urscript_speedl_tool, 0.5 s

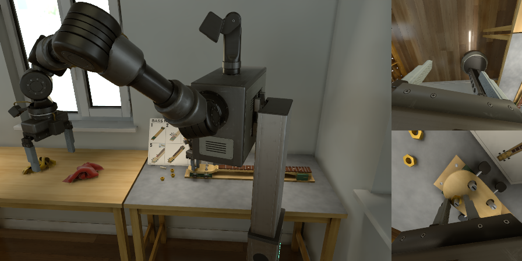R -20 828 1458, 0 100 0, 65 0 76, 32. L -403 360 706, 0 100 0, 39 0 92, 110. Base. Camera 1692, -1 38 93, 100 2 0

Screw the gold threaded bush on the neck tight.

speedl(in_tool([0.000, 0.002, 0.001, 0.00, 0.00, -1.85]), a=5) # right
rq_move(181) # right
speedl(in_tool([0.000, 0.000, 0.000, 0.00, 0.00, 0.00]), a=5) # left
rq_move(0) # left
set_base([0.000, 0.000, 0.000])
